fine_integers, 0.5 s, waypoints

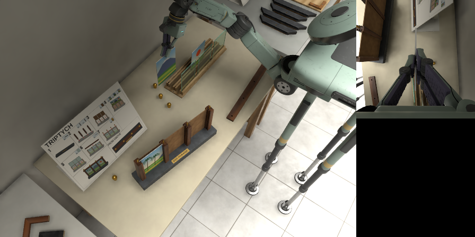R 688 358 378, 4 42 -91, 100 -8 0, 2. Base. Camera 89 1081 1360, 31 -42 -85, -80 -59 0
68780,35783,37831,-20703,-19057,-4593,213,0,0,0

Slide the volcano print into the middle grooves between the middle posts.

61888,51281,37364,-21413,-18145,-5210,1,-6,11,0
